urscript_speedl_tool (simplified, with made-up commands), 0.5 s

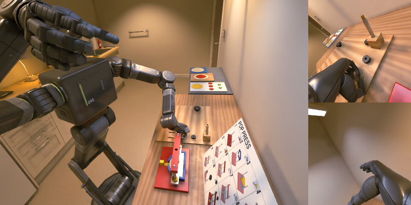R -84 31 262, 91 39 -11, -4 -18 -98, 96, tips 15 -12 123, 21 106 124, 4 106 125, -13 107 122, -28 104 102. L 106 710 747, 0 100 0, -67 0 -74, 8, tips 18 -30 107, 18 -62 108, 6 -44 66, -10 -40 59, -21 -40 53. Base. Camera 716, -5 50 86, 100 10 0

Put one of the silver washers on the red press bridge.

right: speedl(in_tool([0.000, 0.000, 0.001, 0.00, 0.00, 0.00]), a=5)
right: rq_move(0)
right: set_thumb([0.000, 0.000, 0.000])
right: set_index([0.000, 0.000, 0.000])
right: set_middle([0.000, 0.000, 0.000])
right: set_ring([0.000, 0.000, 0.000])
right: set_little([0.000, 0.000, 0.000])
left: speedl(in_tool([0.000, -0.002, -0.027, 0.00, 0.00, 0.00]), a=5)
left: rq_move(255)
left: set_thumb([0.000, 0.000, 0.000])
left: set_index([0.000, 0.000, 0.000])
left: set_middle([0.000, -0.002, -0.001])
left: set_ring([-0.002, -0.003, -0.003])
left: set_little([0.000, 0.000, 0.000])
set_base([0.000, 0.000, 0.000])
